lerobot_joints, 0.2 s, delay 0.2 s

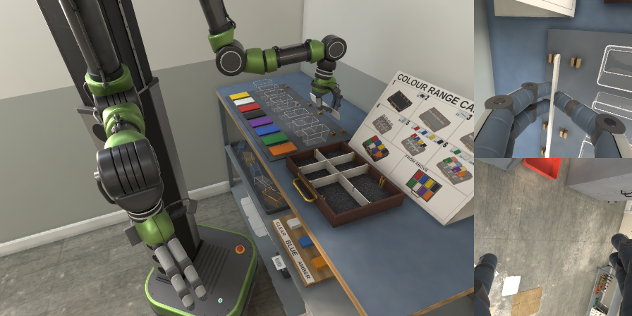R joints 47 -23 126 -2 -109 -13, 294 -427 174, 46 -31 -83, 69 -47 56, 126, tips 0 -75 146, 12 74 147, -12 74 147. L joints 22 7 90 5 -111 16, 497 394 116, 33 25 -91, -73 -55 -41, 0, tips 0 7 144, 12 -7 146, -12 -7 146. Torso joints 816. Base. Camera 513 -628 643, -31 73 -60, 94 33 -9
{"right_j1.pos": 46.7, "right_j2.pos": -22.8, "right_j3.pos": 126.0, "right_j4.pos": -1.6, "right_j5.pos": -109.2, "right_j6.pos": -12.9, "right_grip.pos": 100, "right_thumb_x.pos": 0.0, "right_thumb_y.pos": -74.9, "right_thumb_z.pos": 145.6, "right_index_x.pos": 11.5, "right_index_y.pos": 73.7, "right_index_z.pos": 146.7, "right_middle_x.pos": -11.5, "right_middle_y.pos": 73.7, "right_middle_z.pos": 146.7, "left_j1.pos": 21.8, "left_j2.pos": 6.6, "left_j3.pos": 89.5, "left_j4.pos": 4.7, "left_j5.pos": -111.2, "left_j6.pos": 16.4, "left_grip.pos": 0, "left_thumb_x.pos": 0.0, "left_thumb_y.pos": 7.5, "left_thumb_z.pos": 144.4, "left_index_x.pos": 11.5, "left_index_y.pos": -7.1, "left_index_z.pos": 146.4, "left_middle_x.pos": -11.5, "left_middle_y.pos": -7.1, "left_middle_z.pos": 146.3, "t1.pos": 815.9, "forward.pos": 0.0, "left.pos": 0.0, "turn_left.pos": 0.0}

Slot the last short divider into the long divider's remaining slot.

{"right_j1.pos": 46.7, "right_j2.pos": -22.8, "right_j3.pos": 126.0, "right_j4.pos": -1.5, "right_j5.pos": -109.2, "right_j6.pos": -13.0, "right_grip.pos": 100, "right_thumb_x.pos": 0.0, "right_thumb_y.pos": -74.8, "right_thumb_z.pos": 145.6, "right_index_x.pos": 11.5, "right_index_y.pos": 73.6, "right_index_z.pos": 146.8, "right_middle_x.pos": -11.5, "right_middle_y.pos": 73.6, "right_middle_z.pos": 146.8, "left_j1.pos": 21.6, "left_j2.pos": 6.1, "left_j3.pos": 90.9, "left_j4.pos": 4.4, "left_j5.pos": -111.5, "left_j6.pos": 16.6, "left_grip.pos": 0, "left_thumb_x.pos": 0.0, "left_thumb_y.pos": -6.7, "left_thumb_z.pos": 137.0, "left_index_x.pos": 11.5, "left_index_y.pos": 4.5, "left_index_z.pos": 140.5, "left_middle_x.pos": -11.5, "left_middle_y.pos": 3.5, "left_middle_z.pos": 141.3, "t1.pos": 815.8, "forward.pos": 0.2, "left.pos": -0.1, "turn_left.pos": 0.0}
